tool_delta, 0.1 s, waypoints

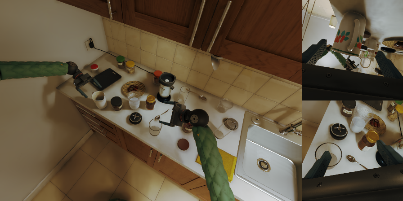R 106 652 412, -67 56 49, 21 -48 85, 102. L -360 733 619, 70 50 -51, 56 7 83, 110. Base. Camera 832, 4 80 60, 100 -5 0

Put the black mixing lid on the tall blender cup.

R500500499 L428502530484484482500 B500500500
